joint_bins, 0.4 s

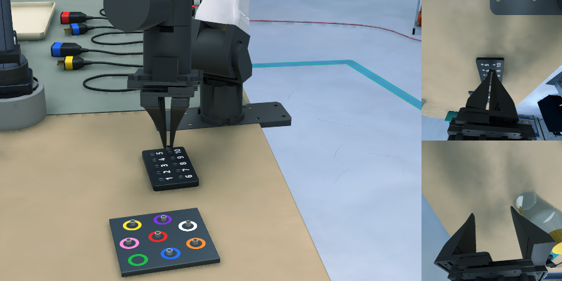R joints 1 24 75 80 91 -1, 398 -295 118, 0 -1 -100, -4 100 -1, 75. L joints 38 -30 146 50 95 25, 180 204 30, 24 -7 -97, 21 98 -2, 5. Camera 977 87 426, -88 19 -44, 21 98 0

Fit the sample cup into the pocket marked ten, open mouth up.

128 128 128 128 128 128 255 129 129 128 130 128 129 12
